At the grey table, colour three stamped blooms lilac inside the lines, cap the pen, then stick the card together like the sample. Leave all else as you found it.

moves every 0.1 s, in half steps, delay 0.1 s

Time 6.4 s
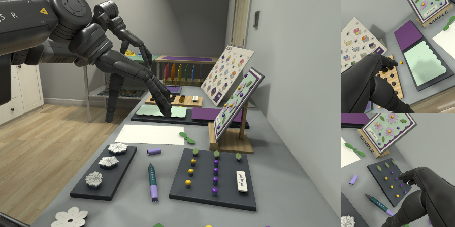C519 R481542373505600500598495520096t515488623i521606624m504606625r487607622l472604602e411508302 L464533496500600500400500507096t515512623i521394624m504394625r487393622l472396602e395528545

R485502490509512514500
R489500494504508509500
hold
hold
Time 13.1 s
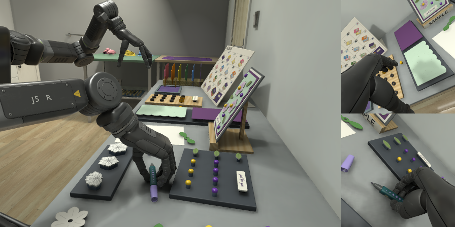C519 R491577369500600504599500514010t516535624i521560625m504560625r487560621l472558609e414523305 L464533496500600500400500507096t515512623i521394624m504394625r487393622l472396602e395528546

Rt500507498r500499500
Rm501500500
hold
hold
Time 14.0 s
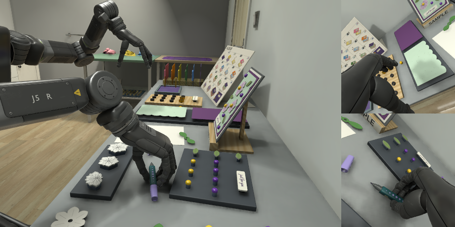C519 R491575369499600504599500514011t516534624i521560625m505561624r487560622l472558609e414522305 L464533496500600500400500507096t515512623i521394624m504394625r487393622l472396602e395528546

R493454501496490498500
R492458503492484498500
R488462505488478496500
R485472508487472495500
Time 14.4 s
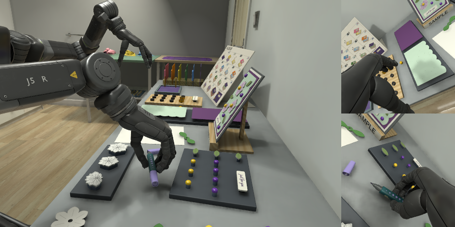C519 R490566370500600500597500522011t516534624i521560625m505561624r487560622l472558609e414518304 L464533496500600500400500507096t515512623i521394624m504394625r487393622l472396602e395528546

R483480507485468494500e496480495
R483486507483466494500t499508497m499500500r501498499
R483486507482466491500
R482486509484466492500
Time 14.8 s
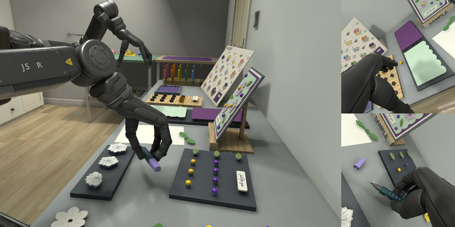C519 R487562371507599488589499546011t515534623i521560625m504561624r488560621l472558609e413515304 L464533496500600500400500507096t515512623i521394624m504394625r487393622l472396602e395528546

R480486508485466490500t500510498i499492498m500498500
R481486506485466490500t500512497
R481486506486464488500i499491497m500497499
R481486506489464487500t500510496i500493497m500498499
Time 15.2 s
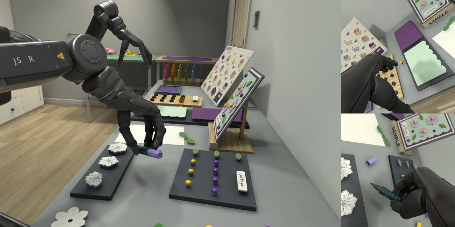C519 R484560372517597481577499564011t515534624i521560626m504561625r488560621l472558609e411514302 L464533496500600500400500507096t515512623i521394624m504394625r487393622l472396602e395528546

R481486506489466487500t499506498i500494498m500499500
R481486506489466486500t499504499i500496499m500501500r500499500
R481486506489466486500t499505499i500495499
R479488505490466484500e484494487
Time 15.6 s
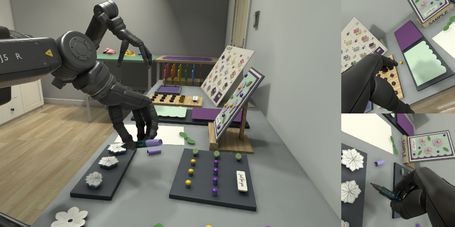C519 R481557374531593479558499581012t515533624i521560625m504561625r488560622l472558609e408514299 L464533496500600500400500507096t515512623i521394624m504394625r487393622l472396602e395528546

R480488503490466484500t500507498m500499500l500499500
R480488503491466482500t500506499
R480488503493466483500t500505499i500496499
R483490502496472487500t500504499
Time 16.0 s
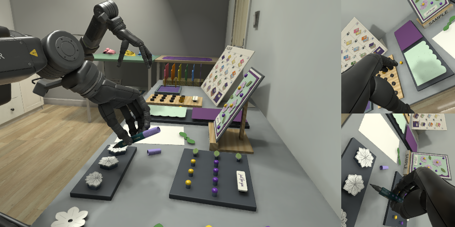C519 R478555375547586482537499593012t515533624i521559625m504561625r488560622l472557609e404513296 L464533496500600500400500507096t515512623i521394624m504394625r487393622l472396602e395528546

R487490503497478489500t500503499i500497499
R490492502497484492500t500502499i500498499
R493494501498490495500m500501500r500499500
Rt500502500
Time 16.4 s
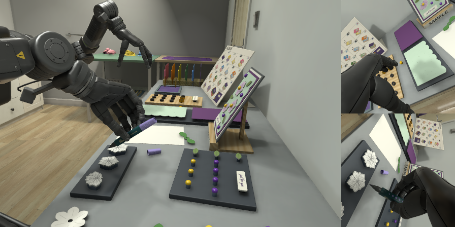C519 R476553376555582488523499597013t515532624i521559625m504560625r488560622l472557609e402514294 L464533496500600500400500507096t515512623i521394624m504394625r487393622l472396602e395528546

R498498499500498500500t500504499
Rt501507498i500497499m500499500
hold
hold
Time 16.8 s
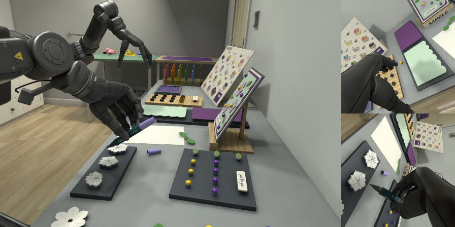C519 R476553376556582488521499598012t515533624i521559625m504561625r488560622l472557609e402514294 L464533496500600500400500507096t515512623i521394624m504394625r487393622l472396602e395528546

R496502491i499495499r500498499
R494506481t500506499
R493514465
R491518452r500499500
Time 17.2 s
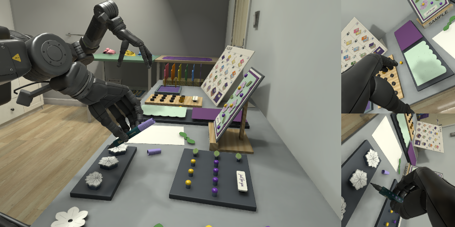C519 R476554374556582488521499598012t515533624i521560626m504561625r488559622l472557609e399514292 L464533496500600500400500507096t515512623i521394624m504394625r487393622l472396602e395528546

R488522444t500504499i500496499
R488522444t500503499i500497499
R491524452t499502499
R493522465t499502499i500498499m500501500
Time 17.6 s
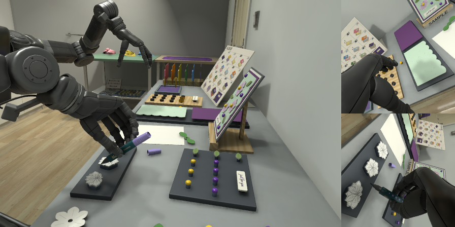C519 R474559363556582488521499598012t515533624i521559626m504560625r488559622l472557609e391517287 L464533496500600500400500507096t515512623i521394624m504394625r487393622l472396602e395528546

R497518480t499502499e486500493
R497516492t500502500
R499508497t500505499i500497499m500499500
R498506499t501509498i500496499
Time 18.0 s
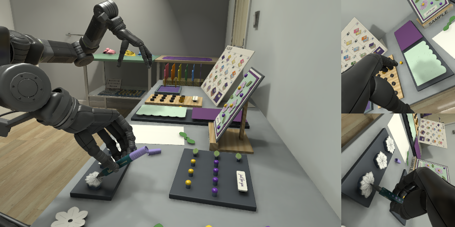C519 R474563359556582488521499598014t515532624i521559625m504561625r488559622l472557609e389517286 L464533496500600500400500507096t515512623i521394624m504394625r487393622l472396602e395528545

hold
Rt500506498
R500498500t500504499i500496499
Rt500503499i500497499
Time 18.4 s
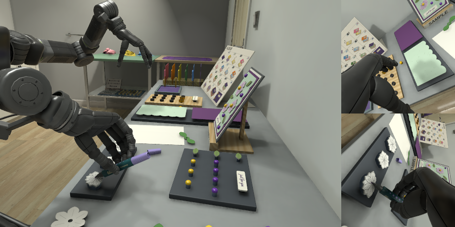C519 R474564359556582488522499598012t515533624i521560626m504561625r488559622l472557609e389518286 L464533496500600500400500507096t515512623i521394624m504394625r487393622l472396602e395528545

R497498505t500502499
R494498511
Rt500502500
Rt501506499
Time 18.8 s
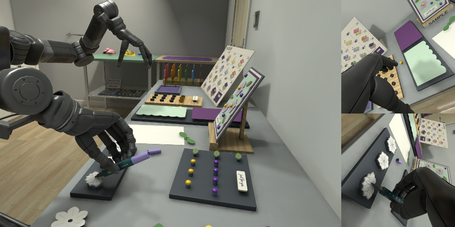C519 R473564361556582488521499598013t515532624i521559625m504560625r488559622l472557609e390518287 L464533496500600500400500507096t515512623i521394624m504394625r487393622l472396602e395528545

R497498501t501508498i499496499
Rt501507498
Rt500505499i500497499
R498498495t500502499
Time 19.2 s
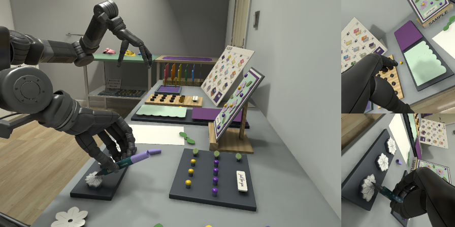C519 R473564361556582488522499598012t515533624i521560626m504561625r488559622l472557609e390518287 L464533496500600500400500507096t515512623i521394624m504394625r487393622l472396602e395528545

R497498489t500502500i500497499
R497498485t500502500
R498498486t500504499
R503498486t500504499
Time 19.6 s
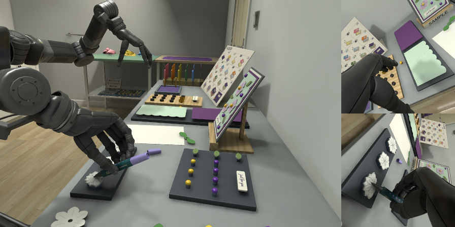C519 R473564359556582488522499598013t515532625i521559625m504560625r488559622l472557609e388518286 L464533496500600500400500507096t515512623i521394624m504394625r487393622l472396602e395528546

R510498485t500503499i500498500
hold
R500496509t500502499m500501500
R494496520i500498499
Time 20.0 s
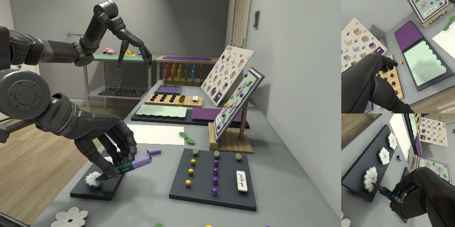C519 R475564357556582488522499598013t515532624i521560626m504561625r488559622l472557609e388518286 L464533496500600500400500507096t515512623i521394624m504394625r487393622l472396602e395528545

R495498518t500501500
R495498513t501502500
R490498515t501506499i500497499m500499500
R488498510t501507498r500499500
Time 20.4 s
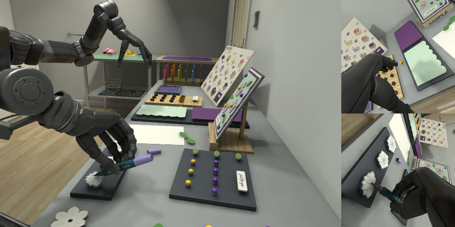C519 R474564361556582488522499598013t515532624i521559625m504561625r488559622l472557609e390518287 L464533496500600500400500507096t515512623i521394624m504394625r487393622l472396602e395528545

R490498493
R495498479t501504499l500499500
R499498479t500503499
R502498483
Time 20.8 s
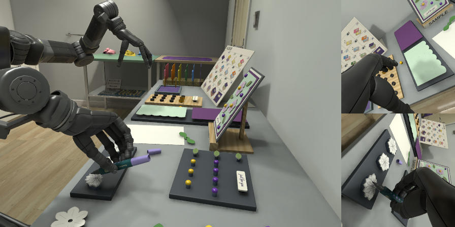C519 R473564359556582488522499598012t515533624i521560625m504561625r488558622l472557609e388518286 L464533496500600500400500507096t515512623i521394624m504394625r487393622l472396602e395528545

R508498480
R511498483
R512498499t501504499
R507498513r500499500
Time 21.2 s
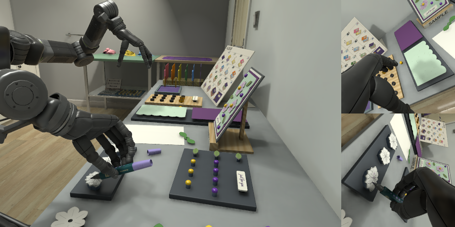C519 R475564356556582488522499598012t515533624i521559625m504561625r488558622l472556609e388518286 L464533496500600500400500507096t515512623i521394624m504394625r487393622l472396602e395528545

R499498520
R493496521e512492506
R493496521
R491496518r500499500
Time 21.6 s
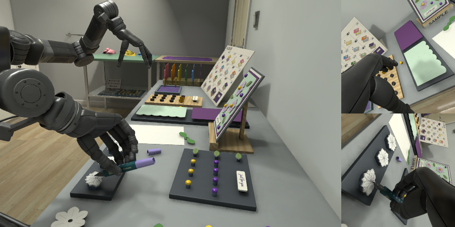C519 R475564360556582488522499598012t515533624i521560625m504561625r488557622l472556609e390517287 L464533496500600500400500507096t515512623i521394624m504394625r487393622l472396602e395528545

R484500514
R482498504
R486498488
R493498478
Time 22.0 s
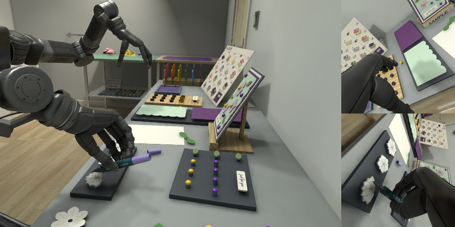C519 R472564362556582488522499598012t515533624i521560625m504561625r488557622l472556609e389517286 L464533496500600500400500507096t515512623i521394624m504394625r487393622l472396602e395528546

R499498477
R504498479
R507498481
R511498483
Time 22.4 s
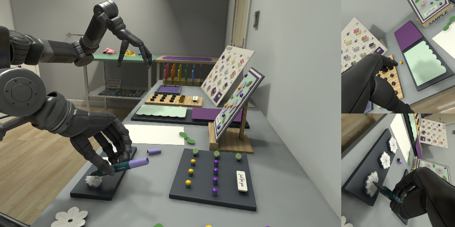C519 R473564357556582488521499598012t515533624i521560625m504561625r488557622l472556609e387518285 L464533496500600500400500507096t515512623i521394624m504394625r487393622l472396602e395528546

R516498486
R516498495
R512498506
R503498515
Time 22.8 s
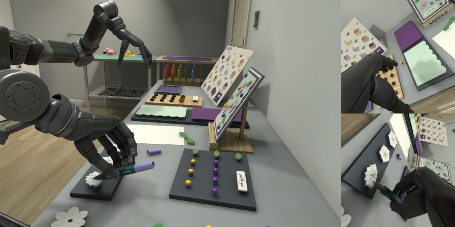C519 R476564355556582488521499598012t515533624i521560625m504561625r488557622l472556609e388518286 L464533496500600500400500507096t515512623i521394624m504394625r487393622l472396602e395528546

R493498519
R489498517
R491498518
R494498517
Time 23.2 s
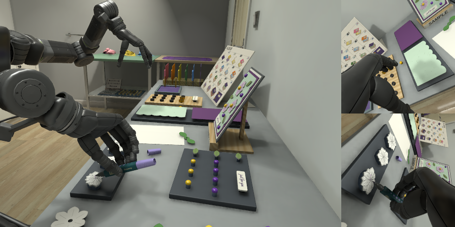C519 R475564359556582488522499598012t515533624i521560625m504561625r488557622l472556609e390518287 L464533496500600500400500507096t515512623i521394624m504394625r487393622l472396602e395528546

R494498517
R492498516
R488496514
R487496504
